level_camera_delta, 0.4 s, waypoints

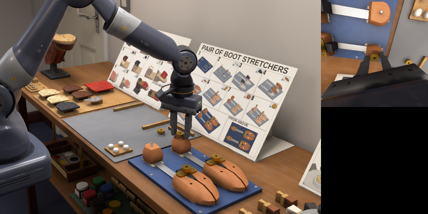R 68 506 1103, 0 100 0, -87 0 50, 33. Base. Camera 577, 1 36 93, 100 -2 0

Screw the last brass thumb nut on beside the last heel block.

R497480505500492500507 B499499500
